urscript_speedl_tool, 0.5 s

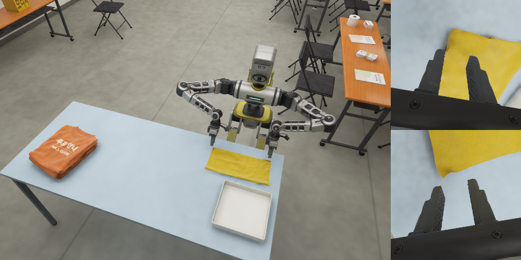R 127 1366 1188, -10 94 -34, -27 -35 -90, 31. L 497 1366 1086, -8 94 -34, -20 -35 -92, 29. Base. Camera 1430, 1 72 69, 100 -1 0

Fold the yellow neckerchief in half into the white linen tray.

speedl(in_tool([0.006, 0.045, -0.055, 0.25, -0.03, 0.07]), a=5) # right
rq_move(176) # right
speedl(in_tool([-0.017, 0.027, -0.062, 0.26, 0.02, -0.09]), a=5) # left
rq_move(178) # left
set_base([0.000, 0.000, 0.000])
